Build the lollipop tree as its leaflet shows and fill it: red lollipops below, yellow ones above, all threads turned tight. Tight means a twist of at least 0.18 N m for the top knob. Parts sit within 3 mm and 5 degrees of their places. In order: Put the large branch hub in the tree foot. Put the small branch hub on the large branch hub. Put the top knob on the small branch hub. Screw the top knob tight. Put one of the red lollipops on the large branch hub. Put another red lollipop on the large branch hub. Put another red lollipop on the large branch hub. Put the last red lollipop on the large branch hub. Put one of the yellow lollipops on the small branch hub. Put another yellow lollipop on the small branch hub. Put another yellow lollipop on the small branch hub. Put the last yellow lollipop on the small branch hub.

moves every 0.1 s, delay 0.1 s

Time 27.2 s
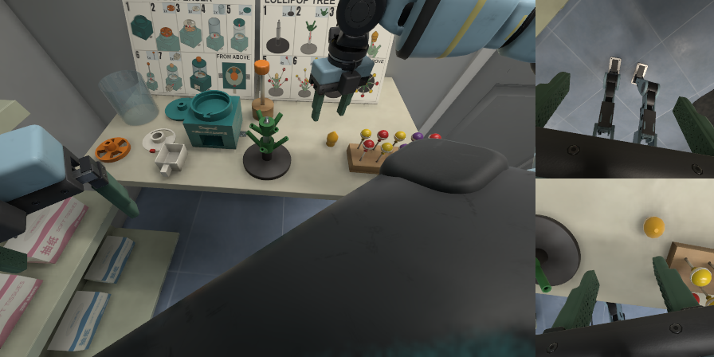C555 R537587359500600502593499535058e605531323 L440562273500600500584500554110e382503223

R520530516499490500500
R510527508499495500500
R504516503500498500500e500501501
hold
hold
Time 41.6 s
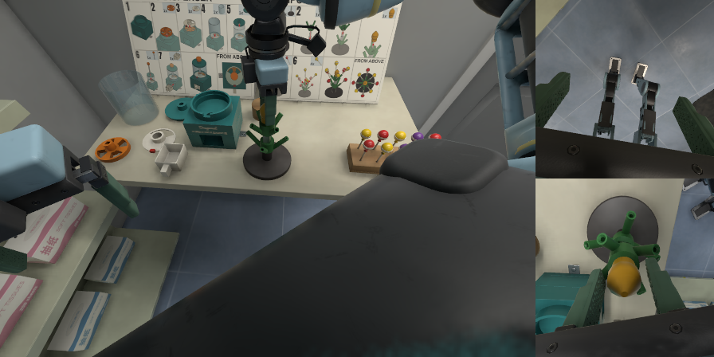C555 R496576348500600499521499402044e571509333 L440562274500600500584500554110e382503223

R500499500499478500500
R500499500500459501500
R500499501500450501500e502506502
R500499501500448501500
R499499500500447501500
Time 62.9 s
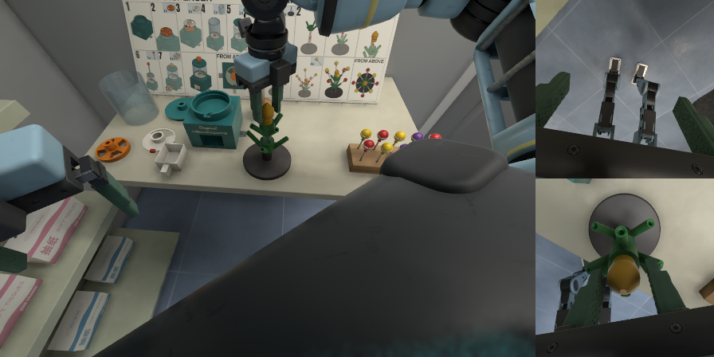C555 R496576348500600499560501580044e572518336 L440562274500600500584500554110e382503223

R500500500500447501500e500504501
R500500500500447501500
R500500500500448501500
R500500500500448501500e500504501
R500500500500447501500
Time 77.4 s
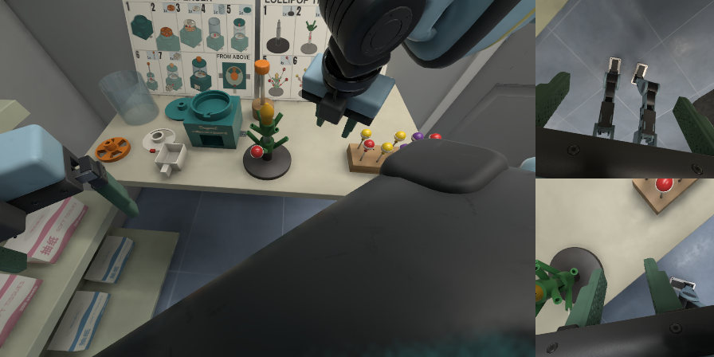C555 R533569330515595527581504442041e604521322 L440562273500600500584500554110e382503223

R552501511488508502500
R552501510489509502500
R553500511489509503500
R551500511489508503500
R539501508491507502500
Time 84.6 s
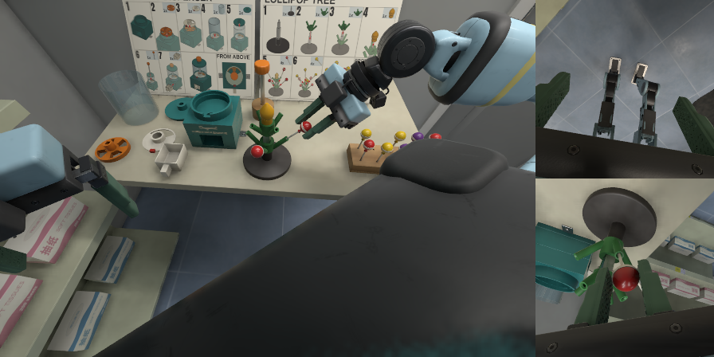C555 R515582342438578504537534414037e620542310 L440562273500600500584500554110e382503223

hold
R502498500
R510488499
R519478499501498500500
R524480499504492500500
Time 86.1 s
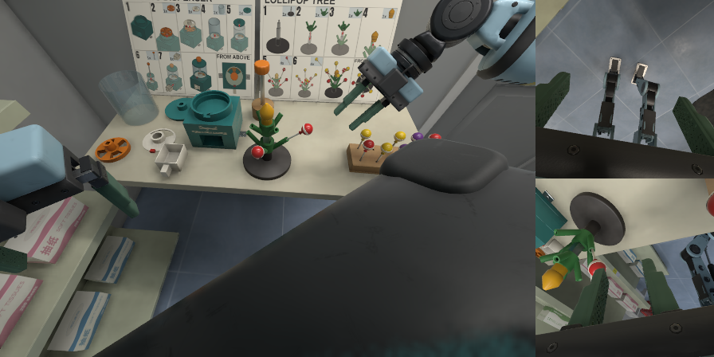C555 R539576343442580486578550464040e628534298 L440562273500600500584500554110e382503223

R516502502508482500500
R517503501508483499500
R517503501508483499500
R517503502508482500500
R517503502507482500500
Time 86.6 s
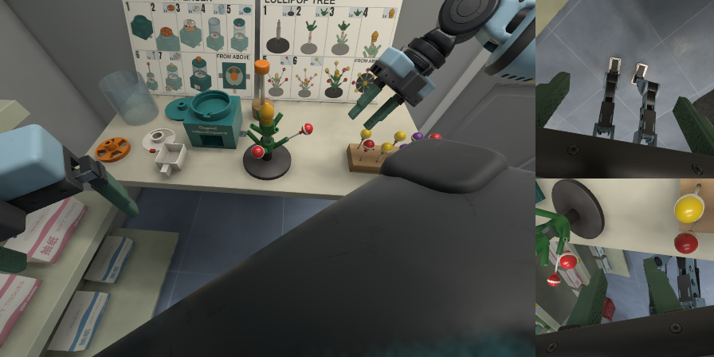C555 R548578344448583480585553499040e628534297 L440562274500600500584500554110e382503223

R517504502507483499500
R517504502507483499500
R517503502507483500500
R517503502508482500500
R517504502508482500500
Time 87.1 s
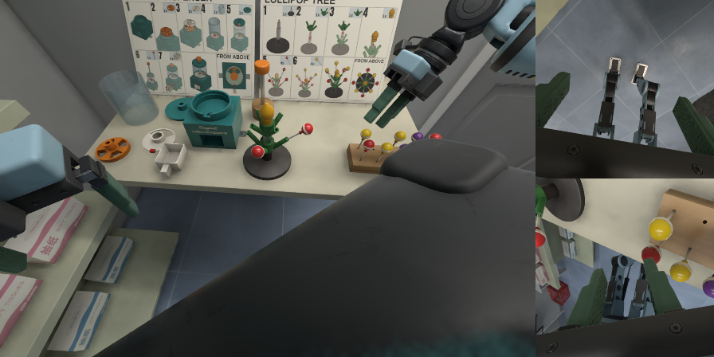C555 R558580345456587476580550534040e629534297 L440562274500600500584500554110e382503223

R516505501507483499500
R511509500506487499500
R505513498504491500500
R501509498502495500500
hold
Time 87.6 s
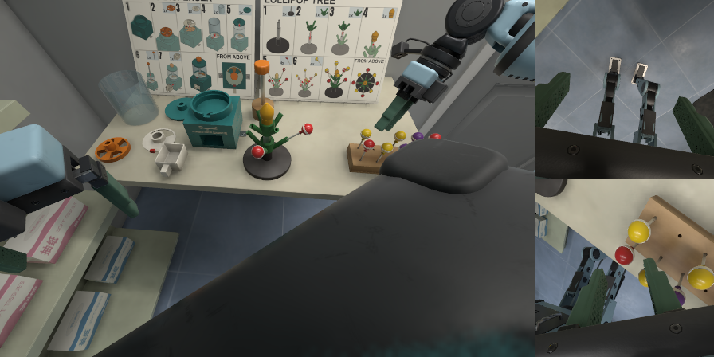C555 R563584344462589475570545555040e629533296 L440562274500600500584500554110e382503223

hold
hold
R495509499
R491518497500500500497
R490522495
R491520495
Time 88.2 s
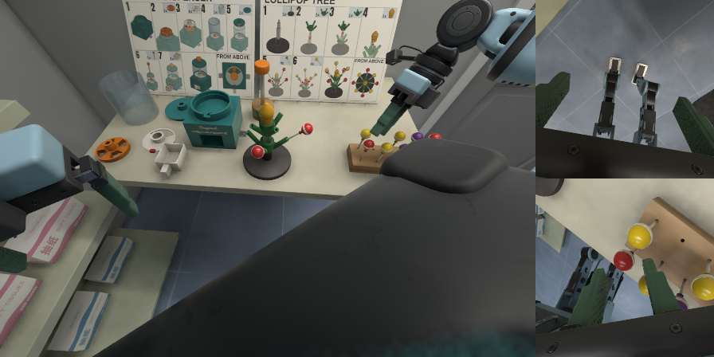C555 R560589343462589475570545555037e629534297 L440562273500600500584500554110e382503223

R492518496
R493515496
R496509498
R499503499500501500500
hold
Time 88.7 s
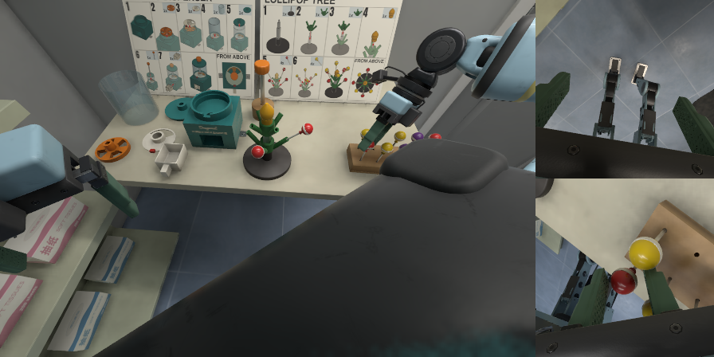C555 R557597342462589475570545555037e628535298 L440562273500600500584500554110e382503223

R500500500500500500483
hold
hold
hold
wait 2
R500485500
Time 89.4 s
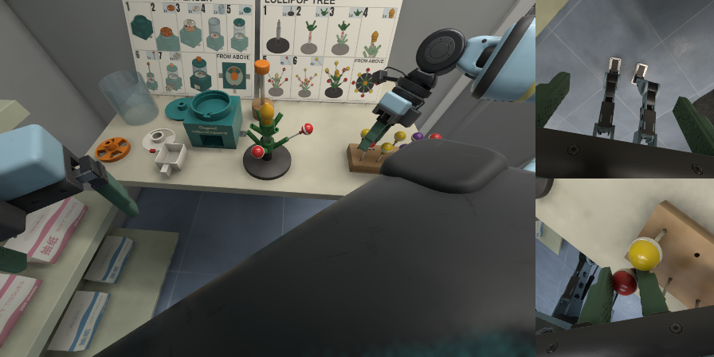C555 R557597341462589475571545554025e628535298 L440562274500600500584500554110e382503223

R498470499
R490463496501502498500
R479463494501504495500
R467468491500507493500
R459474489500508491500
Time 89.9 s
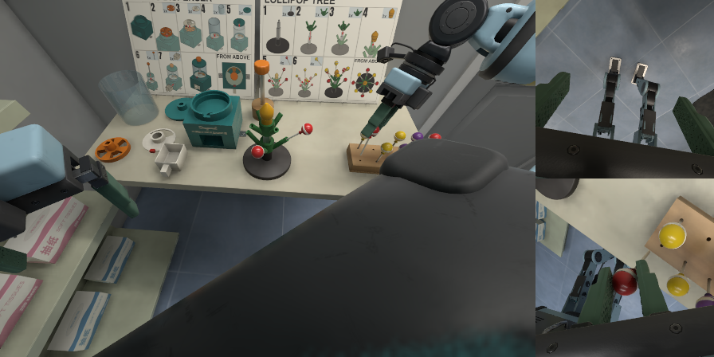C555 R550580340465591478575541552025e626536302 L440562274500600500584500554110e382503223

R456477488501509490500
R456477489501509490500e461517545
R455476488501509491500
R455475488501509491500
R455476488501509490500
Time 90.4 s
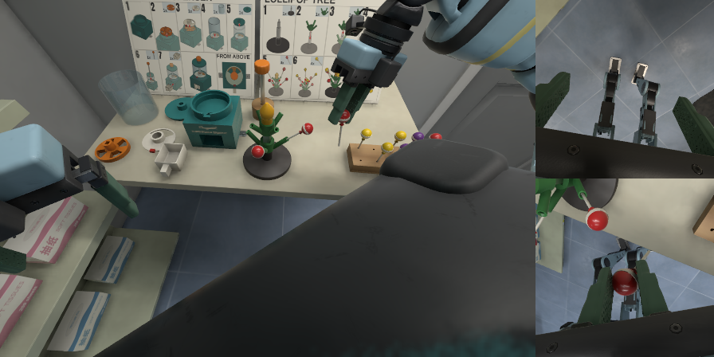C555 R526567333479596484588526539025e603543326 L440562273500600500584500554110e382503223

R455476488501509490500e441485533
R455476487501509491500e444469524
R455476487501510491500e447459516
R454478489501510490500e448453509
R452480493501509490500e446451502 Le500498499
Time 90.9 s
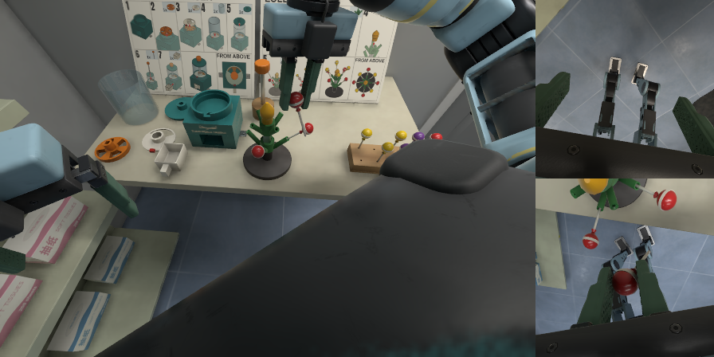C555 R502554327495599488597508522025e572527338 L440561273500600500584500554110e382502223

R450487500501510490500e445456496
R450495507501510490500e445460490
R455505518501510490500e449470488
R462517528501509492500e452488491
R471526535501507494500e460505496
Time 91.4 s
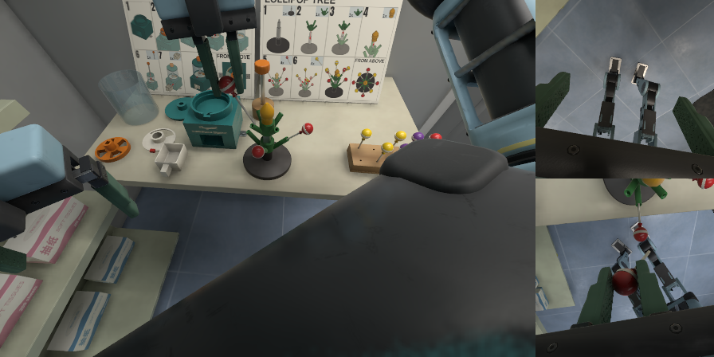C555 R477551332513599489599487504025e543509334 L440562274500600500584500554110e382503223

R479533539500505495500e467516499
R485537540500503496500
R490537538501503497500
R498535527
R506530515500501499500
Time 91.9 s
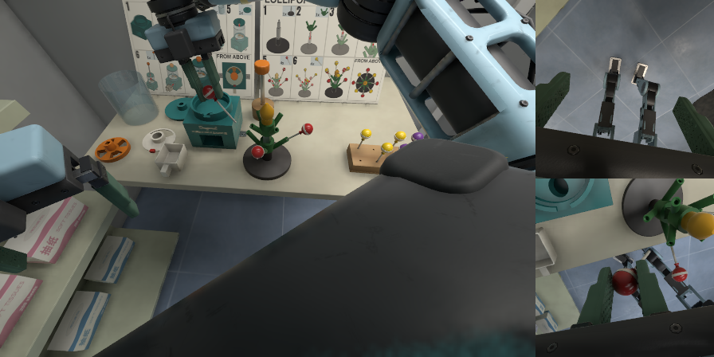C555 R467568351521597489598479495025e529519334 L440562273500600500584500554110e382503223

R507519507
hold
hold
hold
R502502501501499499500
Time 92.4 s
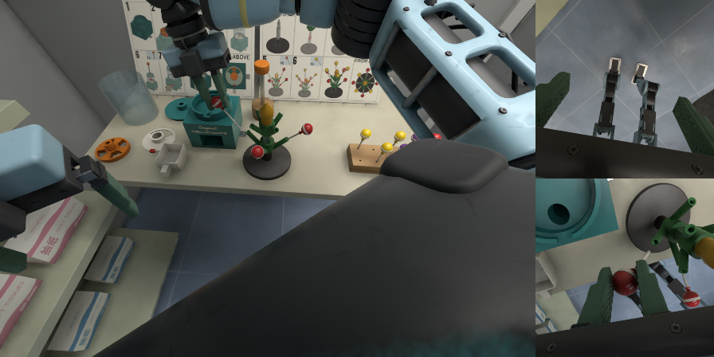C555 R469574354521597489597478495025e530522335 L440562274500600500584500554110e382503223

R503504503502498498500
R505506502502497498500
R506507501502498498500
R507509500
R508510499
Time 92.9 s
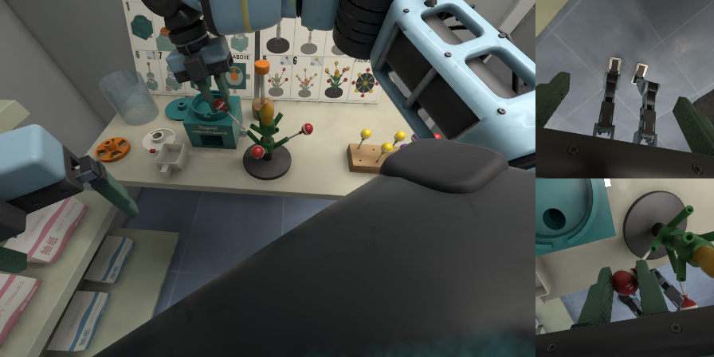C555 R472577355525597493597475497025e532523335 L440562274500600500584500554110e382503223

R511513498
R512514498
R508509498
R502503499
hold
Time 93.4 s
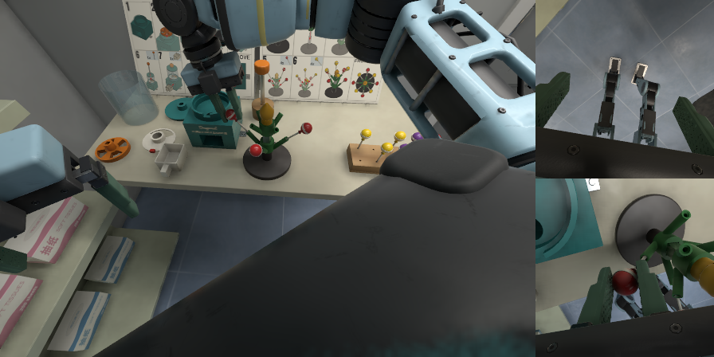C555 R476582354524597493597475497025e537525337 L440562274500600500584500554110e382503223

hold
R501501500500500500512
hold
hold
hold
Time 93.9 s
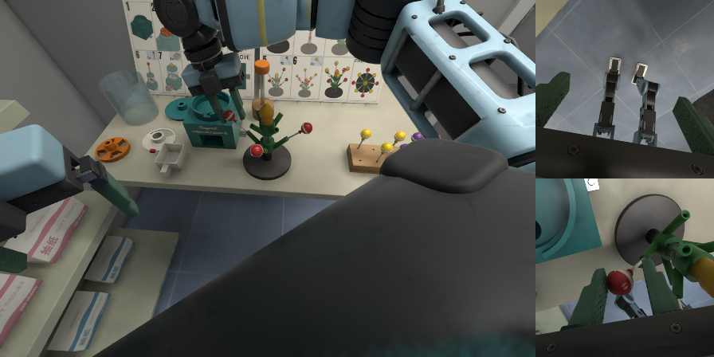C555 R476583354525597493597475497037e537525337 L440562273500600500584500554110e382503223

R499497500e498496499
R497484501e496490497
R496469502500499501500e496485496
R507460501501498503500e510480498
R522457500501496504503e528478500
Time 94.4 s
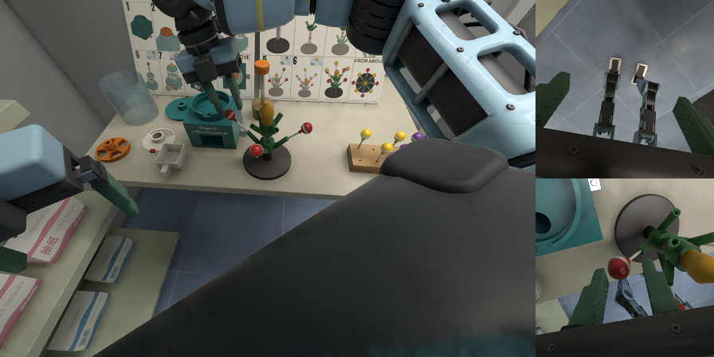C555 R476572354523597494597477498037e538519336 L440562274500600500584500554110e382503223

R536462500502495506500e544482502
R543469499502494507500e556489501
R548478499502493508500e562496499
R551485499501493509500e566501495
R553492498501492509500
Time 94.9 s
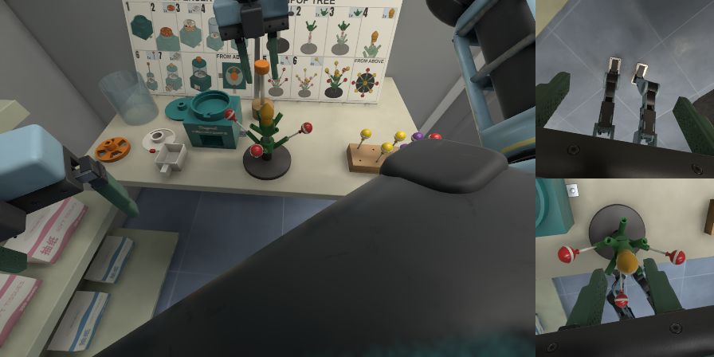C555 R499556354510600499599491509040e568514335 L440562273501600500584500554110e382503223

R554498498502492509500
R553505498502493509500
R553510498502493508500
R553513498502492508500
R552514498501492509500
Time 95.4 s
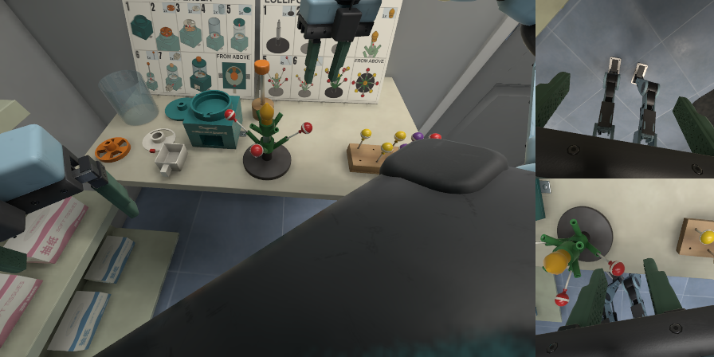C555 R528559352493600503597506524040e602525325 L440562273501600500584500554110e382503223

R551515497501493509500
R551515497502493508500
R551515498502493508500
R552514498502493508500
R551514497502492509500e528528455
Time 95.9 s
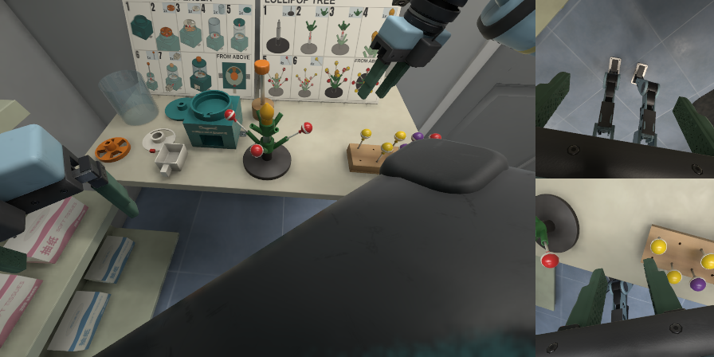C555 R556567351476597504590521537040e626541303 L440562273501600500584500554110e382503223

R551515497502492509500e521529458
R552515497501493509500
R551514497502493509500
R551515497502492508500
R551513497502492508500
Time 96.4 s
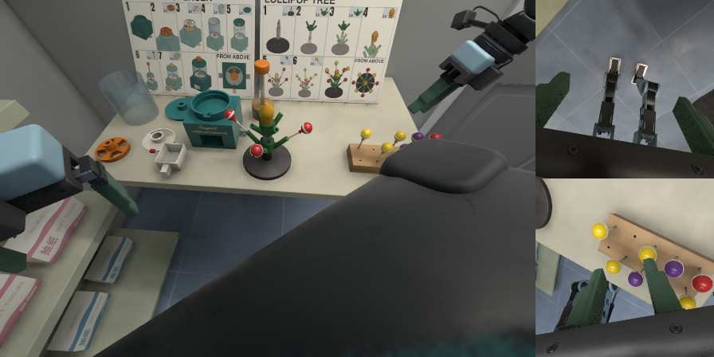C555 R584575349459591503579534550040e635553281 L440562273500600500584500554110e382503223

R551513497502492508500e505506477
R549514497502493508500
R537517498502494507500
R522519498501496505500
R509512500501498502500
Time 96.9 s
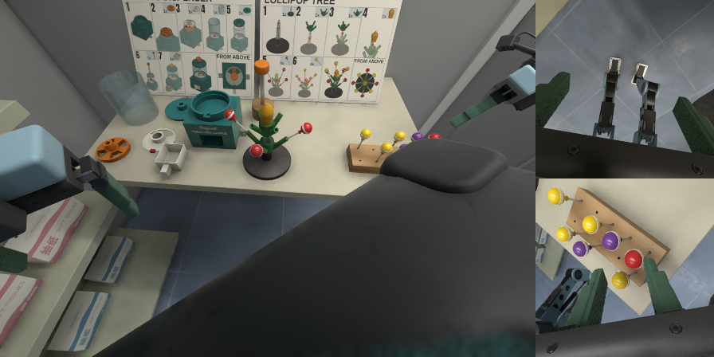C555 R605584347447585500568543560040e636557272 L440562274500600500584500554110e382503223

R502504500
hold
R500500500
R499502500500500500497
R492512501499500500500
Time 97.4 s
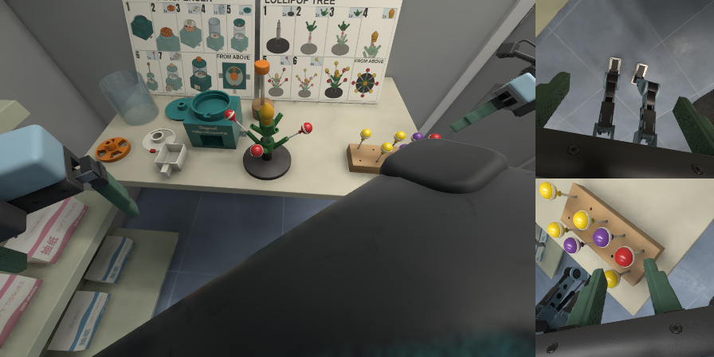C555 R606585347446584500567542561038e636557272 L440562274500600500584500554110e382503223

R485523501
R483526501e499507498
R486522500
R492512500
R497504500
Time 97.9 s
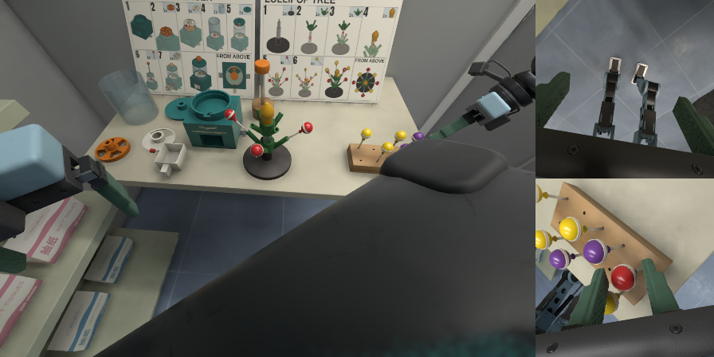C555 R599596347446584499567543561037e636559271 L440562273500600500584500554110e382503223

hold
R500500500500500500483
hold
hold
hold
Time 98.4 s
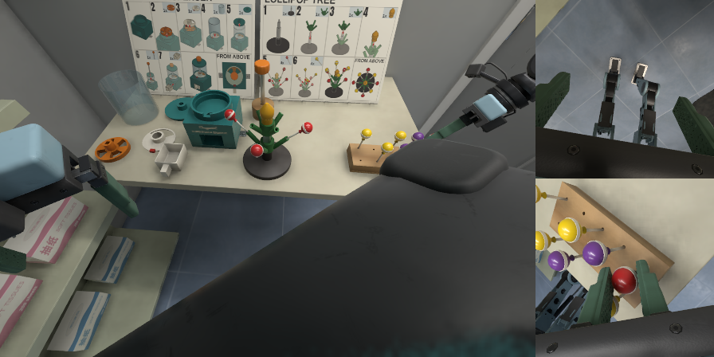C555 R599596347447584499567543561025e636559271 L440562273500600500584500554110e382503223

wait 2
R500485500
R500469501
R498460508499501500500e498492517
R495458518497501500500
R490460529496501500500
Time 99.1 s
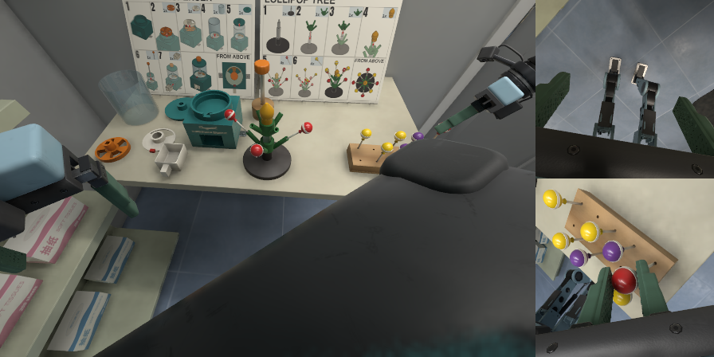C555 R598583350446584500568543559025e635555278 L440562274500600500584500554110e382503223

R485465535495502500500
R477468536494503501500
R470471534492504501500
R462477530491504501500
R455483526491505501500
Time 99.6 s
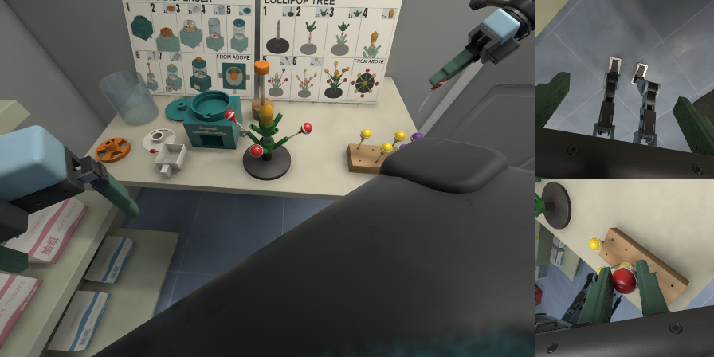C555 R587565368445583492570551550025e626542302 L440562274500600500584500554110e382503223

R450490519490505500500
R447495513489505500500
R446501508489505501500
R446505504490505501500
R446507502490505501500
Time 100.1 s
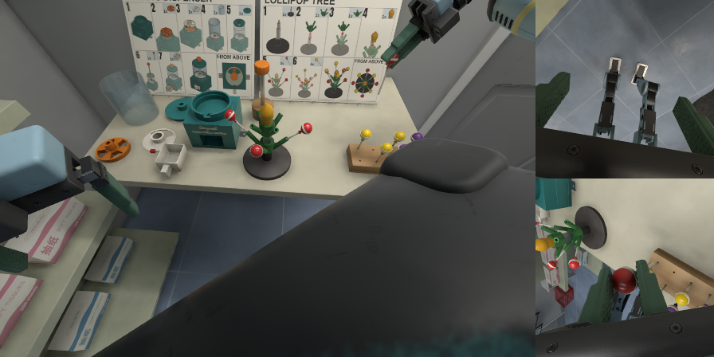C555 R559562376443580481574560532025e614535317 L440562274500600500584500554110e382503223

R445508501490505501500e478493519 Le500501500
R445509501490505501500e475492520
R445507502490505501500
R445507502489505501500
R445508501489505501500
